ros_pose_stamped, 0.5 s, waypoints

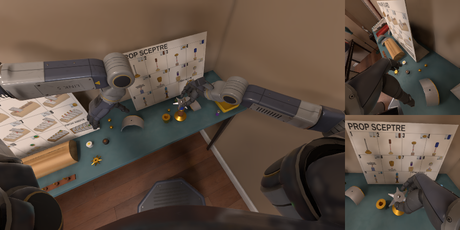R 479 -106 939, 0 56 -83, 100 1 0, 25, tips 16 18 125, 15 72 126, 7 44 67, -10 42 59, -22 41 54. L 410 190 973, 11 -7 -99, 17 -98 9, 96, tips 15 12 123, 21 -106 124, 4 -106 125, -13 -107 122, -28 -104 102. Base. Camera 103 -9 1419, 53 -7 -85, -12 -99 0
right_pose: {position: {x: 0.4785, y: -0.1059, z: 0.9385}, orientation: {x: -0.675, y: -0.679, z: -0.205, w: 0.206}}
right_gripper: {position: 0.0251}
right_thumb: {thumb_x: 0.0160, thumb_y: 0.0180, thumb_z: 0.1248}
right_index: {index_x: 0.0152, index_y: 0.0717, index_z: 0.1257}
right_middle: {middle_x: 0.0067, middle_y: 0.0444, middle_z: 0.0666}
right_ring: {ring_x: -0.0101, ring_y: 0.0418, ring_z: 0.0593}
right_little: {little_x: -0.0218, little_y: 0.0407, little_z: 0.0539}
left_pose: {position: {x: 0.4100, y: 0.1897, z: 0.9733}, orientation: {x: 0.994, y: 0.089, z: 0.050, w: 0.041}}
left_gripper: {position: 0.0960}
left_thumb: {thumb_x: 0.0150, thumb_y: 0.0120, thumb_z: 0.1231}
left_index: {index_x: 0.0211, index_y: -0.1057, index_z: 0.1242}
left_middle: {middle_x: 0.0040, middle_y: -0.1062, middle_z: 0.1253}
left_ring: {ring_x: -0.0125, ring_y: -0.1069, ring_z: 0.1216}
left_little: {little_x: -0.0281, little_y: -0.1044, little_z: 0.1022}
base: {forward: 0.0000, left: 0.0000, turn_left: 0.000}

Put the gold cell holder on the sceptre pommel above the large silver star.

right_pose: {position: {x: 0.4829, y: -0.2338, z: 0.9826}, orientation: {x: -0.733, y: -0.561, z: -0.304, w: 0.236}}
right_gripper: {position: 0.0351}
right_thumb: {thumb_x: 0.0152, thumb_y: 0.0131, thumb_z: 0.1249}
right_index: {index_x: 0.0152, index_y: 0.0817, index_z: 0.1257}
right_middle: {middle_x: 0.0057, middle_y: 0.0440, middle_z: 0.0745}
right_ring: {ring_x: -0.0100, ring_y: 0.0401, ring_z: 0.0659}
right_little: {little_x: -0.0212, little_y: 0.0396, little_z: 0.0589}
left_pose: {position: {x: 0.4098, y: 0.1893, z: 0.9735}, orientation: {x: 0.994, y: 0.089, z: 0.049, w: 0.042}}
base: {forward: 0.0001, left: 0.0000, turn_left: 0.000}
